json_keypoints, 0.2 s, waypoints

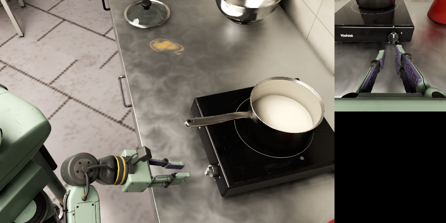R 525 266 952, 62 63 -47, 71 -71 0, 24. Camera 705 -58 1684, -33 51 -79, 85 52 -2
{"arm": {"points": [450.3, 190.4, 1008.0, 509.6, 281.1, 952.0, 540.6, 250.3, 952.0]}}

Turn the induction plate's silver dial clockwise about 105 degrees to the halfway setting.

{"arm": {"points": [460.2, 194.9, 998.3, 521.9, 288.1, 949.5, 552.9, 257.3, 949.4]}}
